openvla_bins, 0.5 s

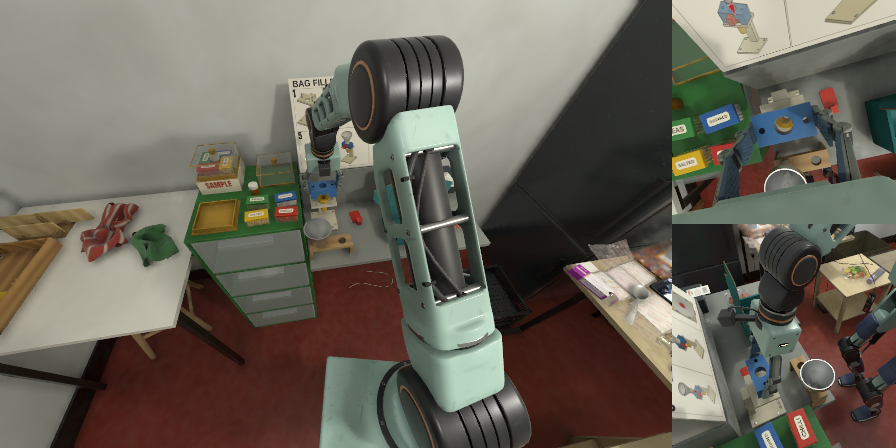R -45 -125 820, -5 43 90, 99 -12 11, 87. Camera 731, 0 -65 -76

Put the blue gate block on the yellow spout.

127 131 133 128 127 127 147
